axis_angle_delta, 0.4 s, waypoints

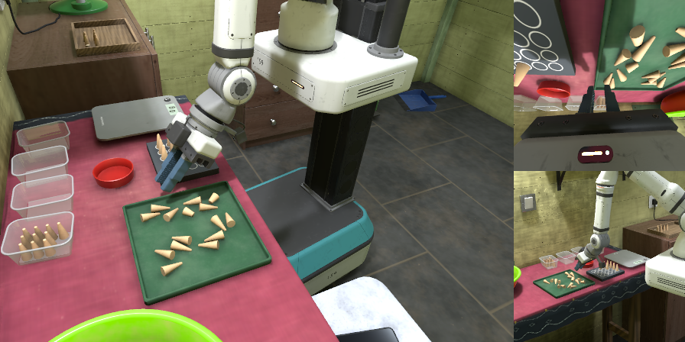R 545 193 52, 65 -1 -76, 0 100 -2, 18. Base. Camera 715 721 506, -46 -64 -62, -83 56 4

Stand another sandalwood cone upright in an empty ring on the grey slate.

position: 2.0 2.1 -1.1; rotation: 0.00 -0.47 -0.88 21.6
base: 0.0 0.0 0.0
